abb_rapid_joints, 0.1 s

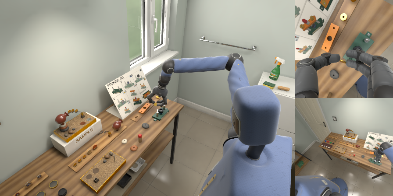R joints 125 68 -120 115 -78 0 -73, 713 -497 112, 26 -4 -96, -86 -47 -22, 14, tips 0 -21 159, 15 14 160, -15 17 160. Torso joints 565. Base. Camera 120 515 995, 45 -68 -58, -83 -55 0
MoveAbsJ [125.0,67.7,-120.2,114.6,-77.7,0.0,-72.8], vmax, fine, tool0;
g_MoveTo 13.9;
Set_thumb [0.0,-21.1,159.2];
Set_index [15.2,13.8,159.8];
Set_middle [-15.2,16.9,160.4];
Set_torso [565.3];
Set_base [0.0,0.0,0.0];

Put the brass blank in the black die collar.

MoveAbsJ [123.4,68.9,-119.4,111.2,-80.4,5.8,-61.4], vmax, fine, tool0;
g_MoveTo 11.5;
Set_thumb [0.0,-19.5,158.3];
Set_index [15.2,14.5,159.6];
Set_middle [-15.2,13.9,159.4];
